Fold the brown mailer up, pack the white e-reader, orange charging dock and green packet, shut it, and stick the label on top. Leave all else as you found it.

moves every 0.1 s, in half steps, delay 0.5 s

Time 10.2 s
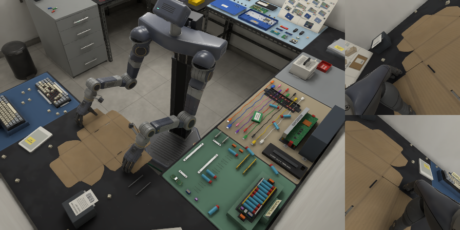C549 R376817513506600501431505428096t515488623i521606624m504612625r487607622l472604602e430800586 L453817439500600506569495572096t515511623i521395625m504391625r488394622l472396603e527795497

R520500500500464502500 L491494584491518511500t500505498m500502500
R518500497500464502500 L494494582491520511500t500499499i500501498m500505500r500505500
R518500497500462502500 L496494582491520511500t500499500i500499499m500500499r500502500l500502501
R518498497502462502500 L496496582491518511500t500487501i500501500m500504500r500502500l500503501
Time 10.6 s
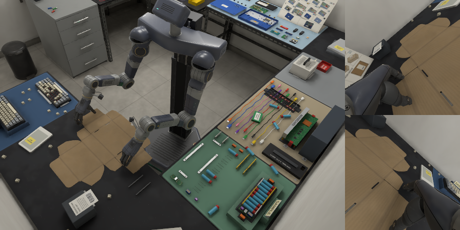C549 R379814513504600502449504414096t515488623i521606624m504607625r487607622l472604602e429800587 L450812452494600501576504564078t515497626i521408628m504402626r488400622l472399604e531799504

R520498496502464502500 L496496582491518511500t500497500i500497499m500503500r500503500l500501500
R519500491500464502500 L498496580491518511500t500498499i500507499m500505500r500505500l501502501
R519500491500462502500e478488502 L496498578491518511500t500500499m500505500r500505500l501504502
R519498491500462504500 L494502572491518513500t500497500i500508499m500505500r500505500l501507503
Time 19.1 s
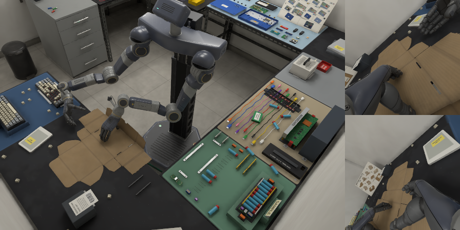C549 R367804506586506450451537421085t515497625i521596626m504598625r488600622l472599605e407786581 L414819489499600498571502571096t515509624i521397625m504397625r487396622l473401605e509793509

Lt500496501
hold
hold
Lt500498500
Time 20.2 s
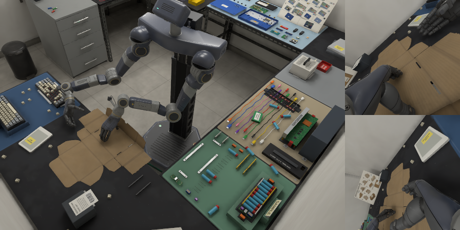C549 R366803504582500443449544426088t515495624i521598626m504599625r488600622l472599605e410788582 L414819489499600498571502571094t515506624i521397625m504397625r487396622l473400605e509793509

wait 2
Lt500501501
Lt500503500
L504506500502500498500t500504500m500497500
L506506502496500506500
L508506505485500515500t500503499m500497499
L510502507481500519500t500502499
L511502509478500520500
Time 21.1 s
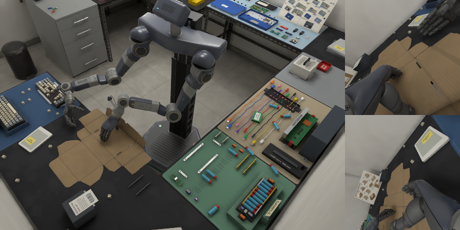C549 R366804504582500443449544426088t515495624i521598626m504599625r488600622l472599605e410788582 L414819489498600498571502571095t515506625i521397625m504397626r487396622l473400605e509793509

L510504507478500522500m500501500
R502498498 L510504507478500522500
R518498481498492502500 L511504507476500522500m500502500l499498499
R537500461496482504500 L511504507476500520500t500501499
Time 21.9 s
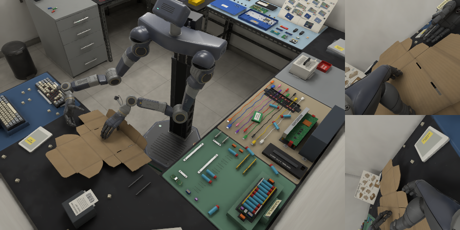C549 R367803503583500444449544426088t515495624i521598626m504599625r488600622l472599605e410788581 L415817490475594475566535567096t515510623i521397625m504394625r487396622l473400604e523801515

R538500479485484507500 L498510496507500490500m500503501
R524496504482490503500 L495516492518500481500t501496501m500504501e470486478
R513502513480494504500 L495518490524500478500m500504501
R511510513479494512500 L495520492526500474500
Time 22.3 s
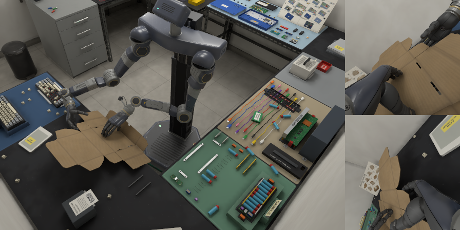C549 R377804493592501460463539416088t515495624i521598626m504599625r488600622l472599605e407785573 L416817490467589468562546563096t515510622i521397625m504395625r487396622l472399604e526802517

R509512509478492520500i502492502 L497522492526500474500
R507514509478492524500i502490502 L498522494526500474500m501503502
R508514507482494529500i503489502 L500522496524500476500t502495501m501503502
R508512507485496533500i503489502 L502522496522500480500
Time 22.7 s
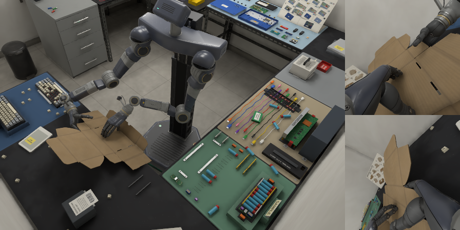C549 R384805491595501470470525408092t515495624i519605624m504599625r488600622l472599605e408784569 L415817490476594477567533567096t515509623i521397625m503396625r487396622l472399604e521799513

R507508509484498531500i503490502 L504520500515500485500
R511504511478502528500i503491502e516522523
R513502511476504528500i503492502
R513504511476504526500
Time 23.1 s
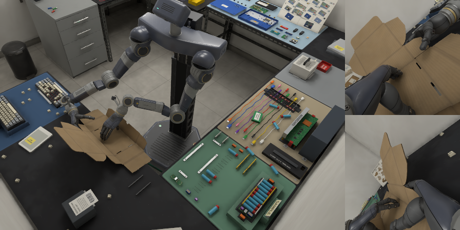C549 R385809492595514473472507404090t515495624i519602624m504599625r488600622l472599605e407783569 L414819489493599493570510571096t515510623i521397625m504397625r487396622l472399604e512794510

R515506511480510525500
R517506511484518521500t500499500i502495501m500501500r500501500
R519504512488522519500i501495501
R517504509491522517500 Lm501504502
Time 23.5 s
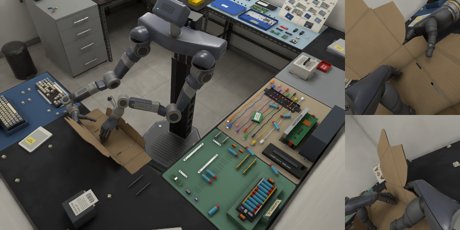C549 R386812494590531469472487405088t515495624i521598625m504599625r488600622l472599605e411788573 L414819489498600498571503571096t515509623i521397625m504396625r487396622l472399604e509792509

R514504505491516511500
R510502505496508506500i499495501
R506502502
hold
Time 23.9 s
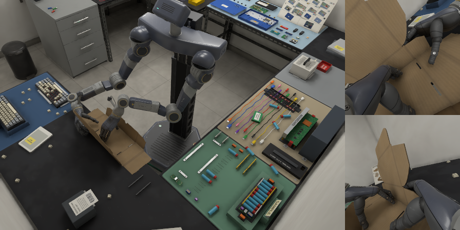C549 R388813495581540457465472410089t515495624i523598625m504599625r488600622l472599605e422796579 L414819489498600498571503571096t515508623i521397625m504396625r487396622l472399604e509792509

R502502500500500500500i499495502
Lm501504501
R504500502i499496501
hold
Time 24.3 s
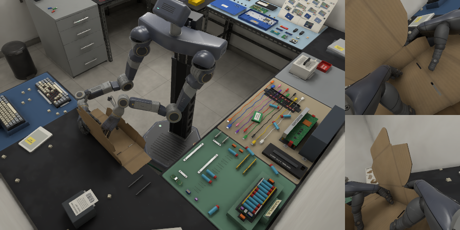C549 R390813496573543447459465416090t515494624i522599625m504600625r488600622l472599605e429800581 L414819489498600498571503571096t515508623i521397625m504396626r487396622l472399604e509792509

hold
R512504503504516500500t500499500i500498501m500501500l500501500
R522506506506530500500i500499501r500501500l500501499
R526504506508536499500t500499500m500501500
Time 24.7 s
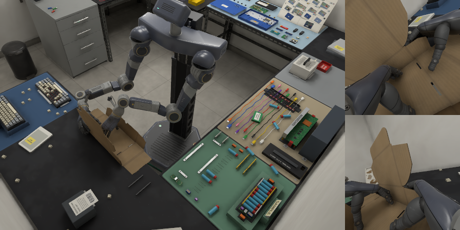C549 R390813495573543446459465416090t515494624i521599626m504600625r488600622l472599605e429800581 L414819489498600498570503571096t515508623i521397625m504396626r487396622l472399604e509792509

R526504502508538497500i500497501m500501500l500502499
R525506494506538494500
R523508488505534492500 Lm500504501
R521510482505526492500i499496500
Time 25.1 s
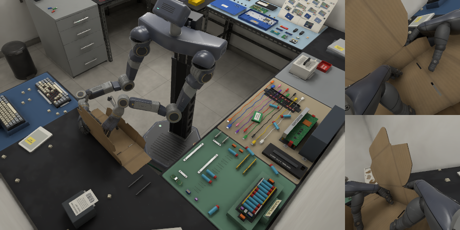C549 R391814496568544442452466419092t515493624i521600626m504600625r488600622l472599605e437803583 L414819489498600498570503571096t515509623i521397625m504397625r487396622l472399604e509792509

R520512475503516492500i499495501
R514516471500500494500i499494501 Lm501505501
R512520469498486500500i499496500
R512524475491488513500i499499499
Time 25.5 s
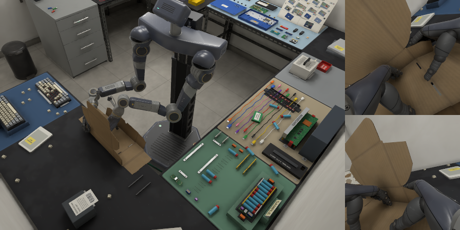C549 R394814495550546427430471434094t515493624i521602625m504601625r488601622l472600605e454806587 L414819489498600498570503571096t515508623i521397625m504396625r487396622l472399604e509792509

R513528483486494521500i500503497 L504514502
R515526489489498513500i500506496 L504496502m502503501
R515522489t495500500i500506496 L508476497504502498500
R513518491500498500500t491498499 L530468470511502507500t501500500
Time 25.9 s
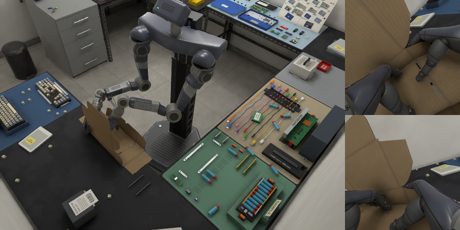C549 R394814491545544423424473440091t515493624i521597627m504601625r488601622l472600605e454806587 L414819489498600498570503571096t514508623i521397625m503397625r487396622l472399604e509792509

Rt488498499i499502500 L556474444519504514500t499503500m500498499r500501500
Rt485498499i500499502 L574484429523504516500
Rt484497498i500497502 L574486428525504518500i500501500m499498499l500499500
Rt482497498i500497502 L570490431525504520500
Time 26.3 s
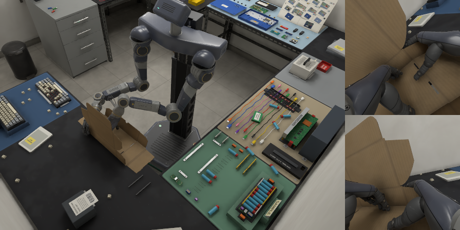C549 R394816489542543421430460441091t524495625i521600624m504601625r488601622l472600605e454806587 L415818489499600499571501571093t516506624i521397625m504400626r487396622l472399604e509792508

Rt481497498i500496502 L565492433527504520500
Rt480497498 L563494435529506520500m499499500
Rt479497497i500494502 L559494436529506520500t500499500r500501500
Ri499492502 L557496438528504522500
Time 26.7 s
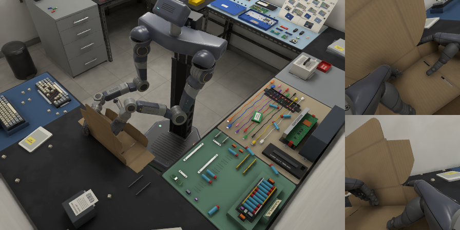C549 R394816489543544421430461440093t523494625i521604624m504601625r488601622l472600605e454806587 L429812476487598516573498569095t515509624i521398625m505399625r488397622l472399604e521797507

Rt479496496i499492502 L555498438530504522500
Rt477496496i499493502 L551500438531506520500
Rt476496496 L547500439529506520500m499498499
Rt475496495 L541502439528504522500
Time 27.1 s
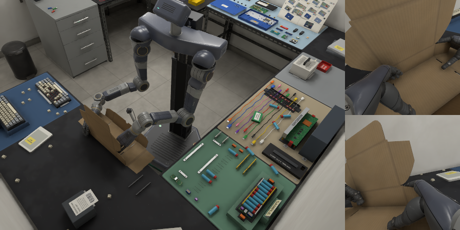C549 R394816489542543421429461441094t521494625i522606624m504601625r488601622l472600605e454806587 L440811464475591533576497565095t515509624i521398625m505400626r488397622l472398604e529799505

Rt474496495 L531502438527504520500
L504500442519504516500m500499500
Rt473496494 L480500450511502509500
Rt472495494 L479500466506500502500m501501500
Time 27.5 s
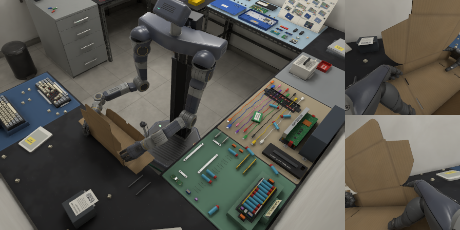C549 R394816489543543420429461441092t521494625i521601626m504601625r488601622l472600605e454806587 L452810451463576553579496561094t515508624i521398625m504399625r488398622l472398604e531797499

Rt471495494 L487502483502500500500i500499500
Rt471496493
Rt470495493i499497500 L498500500
Lm500500501
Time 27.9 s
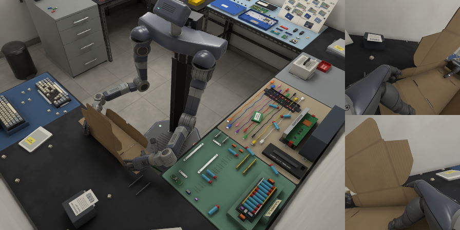C549 R394816489543542420428462441092t520494625i521600626m504601625r488601622l472600605e454806587 L455809439455560566581497558094t515508624i521399626m503397625r488398622l472398604e528790488

Rt470495492i499498500
Rt470494492i500499500
Ri500500501
L498502500
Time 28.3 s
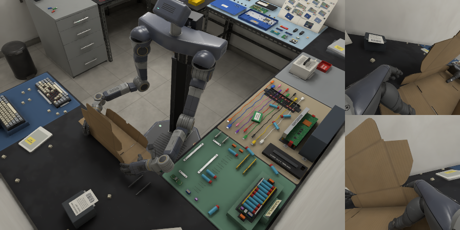C549 R394816489543542420428462441091t519494625i521599626m504601625r488601622l472600605e454806587 L453809435455559567582496558094t515508624i521398626m504398625r488398622l472398604e527788486

Rt471494492 L496504498
hold
Rt472495493 L500500500
Ri499496501
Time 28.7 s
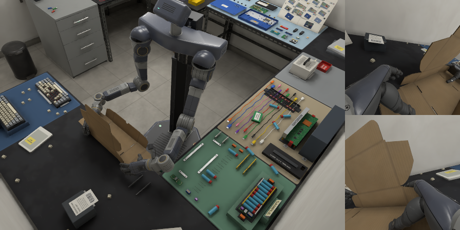C549 R394815489543542420428463441092t518494624i521600625m504601625r488601622l472600605e454806587 L453809435455559567582496558094t515508624i521398626m504398626r488398622l472398604e527788486

Rt473495493i499495500
R506522496t474491491i499500500m500504500r500505500l500504498 L501502514
R504522494t474490491i499502499 L505504542500498500500
R504522494t477491492i499504499 L512504557498504500500
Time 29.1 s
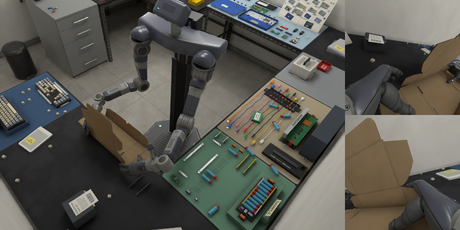C549 R394815489543542420428463442093t518493624i521603625m504601625r488601622l472600605e454806587 L452810435455559567582496558094t515508624i521398626m504398626r488398622l472398604e526788485

R506522496i499502499 L520502550496520498500
Rt483492495i499502499m500501500 L519500540492530495500
Rt480494495i500502499 L511500541488532495500
Rt480494495 L496500550485528493500
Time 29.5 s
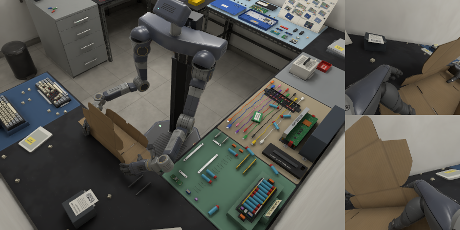C549 R394815488543542420428462441095t519492624i521601626m504603625r488604622l472602604e454806586 L453810437455559567581496558094t515508624i521398626m504398626r488398622l472398604e528791489

Rt481494495i500503499 L477500558481520490500i501502500
Rt482494495i499504498 L459500563479508490500
Rt483494495 L443500560479492490500
Rt484493495 L461498535486488495500i502501500
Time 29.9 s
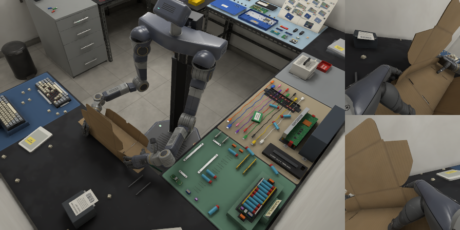C549 R394816488543543420429462441096t520490623i521603625m504605625r488606622l472604602e453806586 L457810448466563570589497546095t515508624i521398625m504398626r488398622l472398604e529793491

Rt485492495 L515498487500502500500
Rt486491495 L560502454510510505500i501498500
Rt488491495i499501499 L578502452512504505500
Rt489491495 L572502474510490505500i499499500
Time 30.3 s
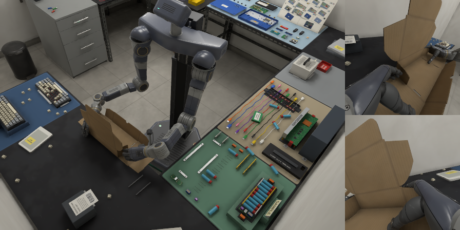C549 R394816488543543421429462441096t521491624i521605624m504605625r488606622l472604602e453806586 L452811459477575562593497538094t515508624i520400625m504398626r488398622l472398604e528796498

Rt489491495i499502499 L554502498506478502500
L537502515502472500500
Rt488490495i499503498 L526502524500470498500
L516502527500468498500
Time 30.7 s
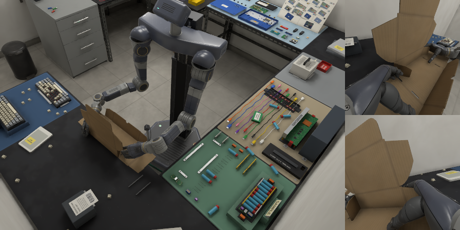C549 R394816488543543421429461441096t522490623i521605624m504605625r488606622l472604602e453806586 L457811456477575563593497537094t515507624i522399625m504398626r488398622l472398604e530795496

Ri499503498 L500502526498468498500
Rt488489495 L490500523496468498500
Ri499503498 L486500521496468498500
L477500508496472498500
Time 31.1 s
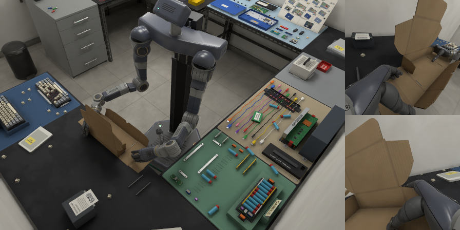C549 R394816488542544421430461441096t523490623i521605624m504605625r488606622l472604602e453806586 L467811456465572560585497553094t515507624i521399625m504398626r488398622l472398604e537801506

Rt488488494 L463500481496480496500
L449498462496486496500
Ri500503498 L439500461t500499501
Rt488487494 L439500485496502498500
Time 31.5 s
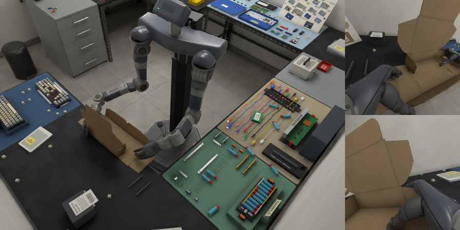C549 R393816488542544421430461441096t523490623i521606624m504605625r488606622l472604602e453806586 L467811461453574548569497572094t515508624i521399625m504398626r488398622l472398604e541805520

L448500522492510495500
L454500545490514495500t501500500i500497500m500498500r500497500l500499499
Rt488487493 L458502547486512499500
Ri500503498 L457506541486508501500t502503499i500497499m500496500r500496500l500497499
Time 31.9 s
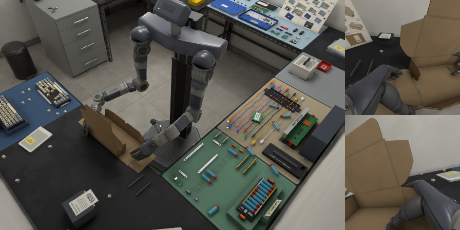C549 R393816488543544421430461441096t523490623i521606624m504605625r488606622l472604602e453806586 L458811456449576540558497581096t515509624i521399625m504398626r488398622l472398604e538804515

Rt488487494 L447506540488506503500t502503499l501500500
Rt487489495 L455506539490500503500t503502499i503495498
Rt487491495 L478508544490494505500m501497499l500499500
Rt488491496 L510504523494490506500i500496499m501496499
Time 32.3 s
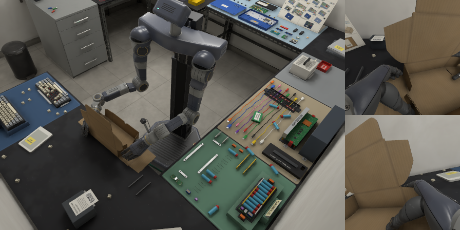C549 R393816488543544421430461440096t524488623i521607624m504605625r488606622l472604602e453806586 L446812461454580538565501576096t514510624i518396625m504397626r487396622l472398603e535803514

Rt487492496i500502499 L538498473506494502500t501501499i500497499m501497499
Rt487493496 L559494432514500497500t501500500m500499500
Rt486493496 L568492427517502493500t502500500m500501500
Rt486494497 L575490444507502492500t499497502i500502501m500504501r500503500l500502501
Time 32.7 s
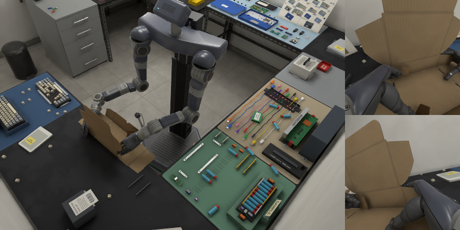C549 R393816488543544421430461441096t524485622i521608623m504605625r488606622l472604602e453806586 L438813468453582532565508575096t515512623i521397625m503396626r487393622l473398603e537804518

Rt485495497i499502499 L583494468485504491500m500504500
Rt485496497 L583500494469504492500t498496502i500504501m500505500r500504500l500503502
Rt484496498 L571508516462502495500t499497501
Rt485497498i500501499 L558514531462500497500t499497501m500499500r500503500l500502501
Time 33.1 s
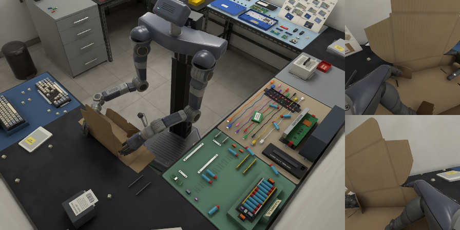C549 R393816488543544421430461440096t525484622i521607624m504605625r488606622l472604602e452806586 L449812460452580536563502578096t517512622i521395624m504393625r487393622l472396602e537804515

Ri500501499 L549518542464496499500t500491502i500499500m500501500l500502501
Rt483498498i500501499 L544520548464496501500t500499500i500496499m500503500
L542520547462496503500t500499500i500498499m500505500r500502500
Rt483499498 L542520547462496503500t500500499m500505500r500504500
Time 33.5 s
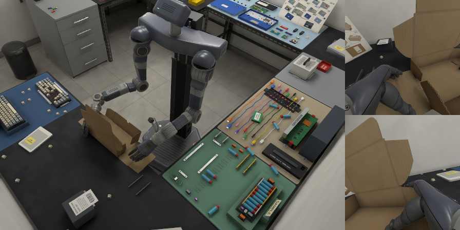C549 R394816488543544421430461440096t524485622i521607624m504605625r488606622l472604602e453806586 L464812456457587524565511575095t516509624i521400626m504398625r488397622l472398604e543805523

L542520547464494503500i500502499l500501501
Rt484499498 L535516535472494502500i500503499
Rt483500498 L519510516486498499500t500494501i500503500m500502500l500503501
L504504500496500500500t499500500i500501500m499500500
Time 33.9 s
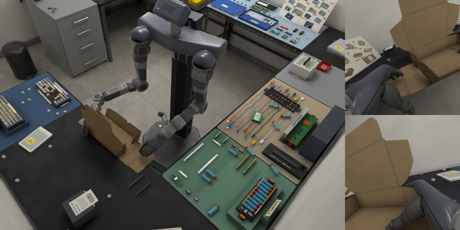C549 R394816488544544421430462440096t524485622i521606624m504605625r488606622l472604602e452806586 L477816465456590493562536570089t515504625i521400626m504401625r488400622l472400605e556803547

Rt484500498 L498502498m500499500e494500504
Rt484499498 Lm500499500
Rt483498498
Rt486497498
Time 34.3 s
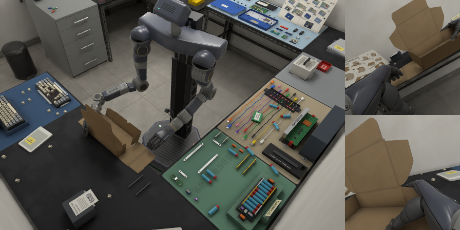C549 R394816488543544421430462440096t523486623i521607624m504605625r488606622l472604602e453806586 L484819472456586474560550563084t515503625i521404625m504404625r488403622l472402606e567795563

R508520495500496502500t487497498 L496508502498498506500
R509520493502494500500t486497497 L493526508491496515500
R509522493502492498500t486498498 L495542512486492519500
R506522494502494496500 L501540508489492517500
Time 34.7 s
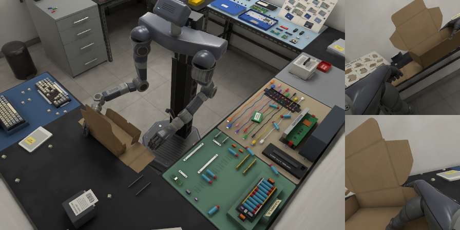C549 R394816488543544421429462440096t523486622i521607624m504605625r488606622l472604602e453806586 L484819472456586474560550563084t515502625i521404625m504404625r488403622l473407608e567795563

R509522493504494496500t487497497i499503498 L502534504491492513500
R509524493504492496500t489497497 L496532502491492513500
R507524492504490494500 L490540503489492517500
R509526491505490492500t489498498 L484548505486492521500
